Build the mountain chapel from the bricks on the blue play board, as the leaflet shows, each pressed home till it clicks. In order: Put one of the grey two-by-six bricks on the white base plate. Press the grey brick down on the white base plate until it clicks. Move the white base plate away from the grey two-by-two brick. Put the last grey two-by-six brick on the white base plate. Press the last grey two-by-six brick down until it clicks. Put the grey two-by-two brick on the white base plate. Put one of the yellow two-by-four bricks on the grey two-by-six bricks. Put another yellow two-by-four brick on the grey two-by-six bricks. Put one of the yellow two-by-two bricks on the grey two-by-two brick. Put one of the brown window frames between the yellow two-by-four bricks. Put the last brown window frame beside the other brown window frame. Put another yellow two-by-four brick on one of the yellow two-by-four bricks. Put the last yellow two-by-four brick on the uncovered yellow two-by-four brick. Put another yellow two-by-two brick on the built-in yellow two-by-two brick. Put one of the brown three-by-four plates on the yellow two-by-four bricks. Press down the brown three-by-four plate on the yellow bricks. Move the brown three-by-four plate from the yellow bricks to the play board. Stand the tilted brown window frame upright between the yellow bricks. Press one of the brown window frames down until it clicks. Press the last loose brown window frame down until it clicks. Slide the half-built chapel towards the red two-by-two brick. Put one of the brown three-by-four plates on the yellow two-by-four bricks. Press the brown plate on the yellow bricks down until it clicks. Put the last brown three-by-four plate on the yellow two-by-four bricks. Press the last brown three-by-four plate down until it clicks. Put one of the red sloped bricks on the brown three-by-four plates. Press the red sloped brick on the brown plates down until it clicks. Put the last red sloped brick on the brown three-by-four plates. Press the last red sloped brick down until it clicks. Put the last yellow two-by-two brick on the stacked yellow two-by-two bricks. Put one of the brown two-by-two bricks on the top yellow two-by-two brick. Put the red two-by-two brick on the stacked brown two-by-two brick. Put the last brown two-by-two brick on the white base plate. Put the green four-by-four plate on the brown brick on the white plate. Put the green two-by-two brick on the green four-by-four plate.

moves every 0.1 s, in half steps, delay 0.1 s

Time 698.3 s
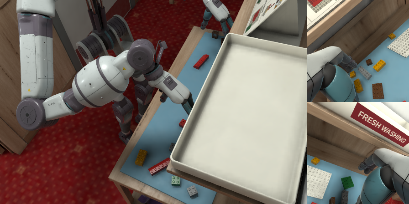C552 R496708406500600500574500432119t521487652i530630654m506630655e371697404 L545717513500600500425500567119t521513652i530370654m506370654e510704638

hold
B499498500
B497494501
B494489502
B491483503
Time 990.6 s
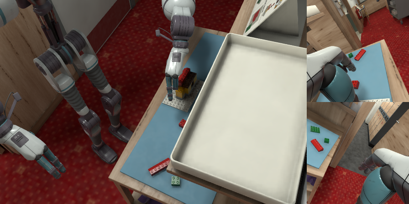C552 R382708363500600500578500438119t521486652i530630654m506630655e248659400 L491734452491599486509515598075t521507653i521377655m509446593e493684597

L483510451505462502500
L483512449505462502500
L483512449504462500500
L483512449504460500500
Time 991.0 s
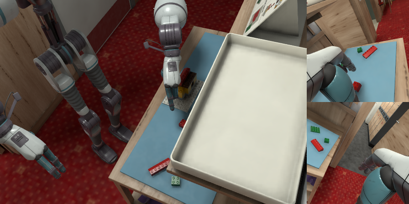C552 R381708363500600500578500438119t521486652i530630654m506630655e248659400 L488736441491599488482511598075t521507653i521377655m509446593e489695587

L483512451504460500500
L483512449504462500500
L484512448506462500500
L484512448506462500500e464544420
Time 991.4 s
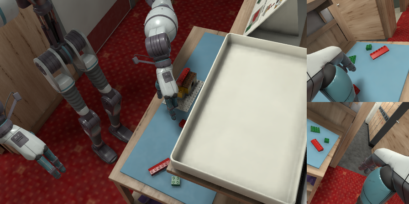C552 R381708363500600500578500438119t521486652i530630654m506630655e248659400 L484739429493599489452506587075t521507653i521378655m509446593e479710569

L483512449504460500500e461538419
L483512449504460500500
L482510447506462500500
L482514447506462500500
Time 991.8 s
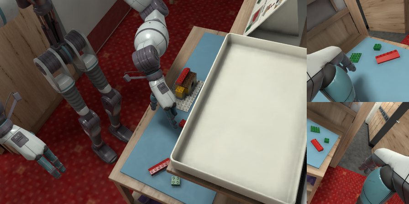C552 R382708363500600500578500438119t521486652i530630654m506630655e248659400 L481741418494599491429502570075t521507653i521378655m509446593e470718552

L482512447506462500500
L482512447506462498500
L482512447506462498500
L482512447504460498500e456506410
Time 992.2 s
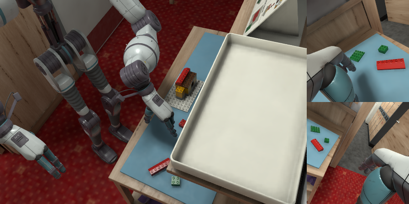C552 R381708363500600500578500438119t521486652i530630654m506630655e248659400 L477744409495600493414499551075t521507653i521378655m509446593e462721538

L483512449504460498500
L483512449506462498500
L484510448506462498500
L485510450504462498500e459482413
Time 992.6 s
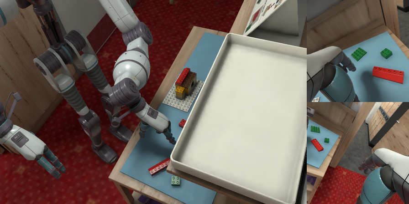C552 R381708363500600500578500438119t521486652i530630654m506630655e248659400 L473747396496600495402498521075t521507653i521378655m509446593e450721514

L484512452504462498500e481470419
L484512457506462498500e501458421
L487510460504462500500e511454424
L489508463504462498500e508452427
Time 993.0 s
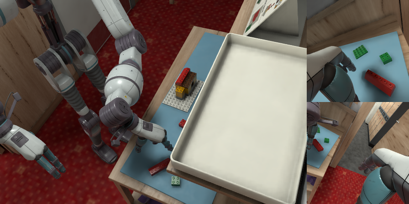C552 R381708363500600500578500438119t521486652i530630654m506630655e248659400 L470750387498600497400498492075t521507653i521378655m509446593e448714498

L489508468504462498500e505450430
L490506472504462498500e502448434
L494506481504462500500e503450440
L496506486503466501500e518444449
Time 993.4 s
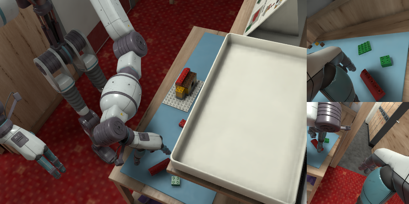C552 R381708363500600500578500438119t521486652i530630654m506630655e248659400 L468752380500600499407499464075t521507653i521378655m509446593e449703484

L499502492502478499500e522458469
hold
hold
hold
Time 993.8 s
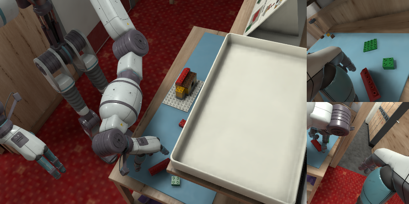C552 R381709363500600500578500438119t521486652i530630654m506630655e248659400 L468753379500600500413500451075t521507653i521378655m509446593e451698479

hold
hold
L500502500
L498502501
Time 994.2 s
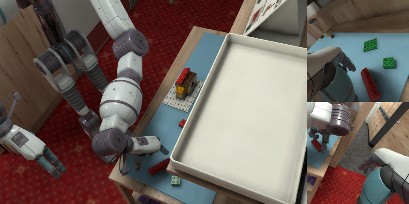C552 R381708363500600500578500438119t521486652i530630654m506630655e248659400 L468752379500600500413500451075t521507653i521378655m509446593e451698479

hold
hold
hold
L515508494e517482493
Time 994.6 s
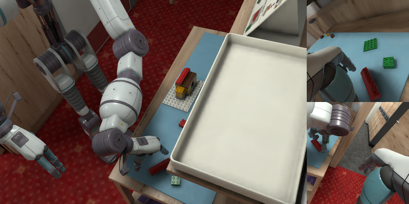C552 R381708363500600500578500438119t521486652i530630654m506630655e248659400 L468752379500600500413500451075t521507653i521378655m509446593e451698480

L529516488e526468489
L538524486e524466485
L529532488e516474487
L517532493e509484492
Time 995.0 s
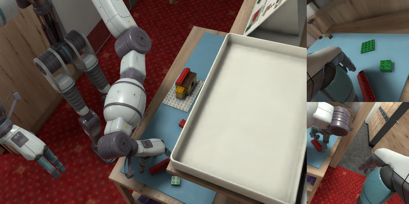C552 R381708363500600500578500438119t521486652i530630654m506630655e248659400 L473755377500600500413500451075t521507653i521378655m509446593e455693477

L506524498e505492496
L500514500e502498499
hold
hold
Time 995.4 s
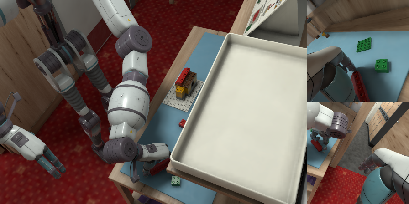C552 R381708363500600500578500438119t521486652i530630654m506630655e248659400 L475761376500600500413500451075t521507653i521378655m509446593e456690476

hold
hold
hold
Lt500497500i500502500
Lt500496500i500503500
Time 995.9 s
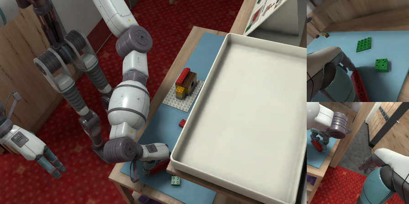C552 R381708363500600500578500438119t521486652i530630654m506630655e248659400 L475761376500600500413500452075t521507653i521378655m509446593e456690476

Lt500496500
Lt500497499i500503499
Lt500497500i500503500
Lt500496500i500504500
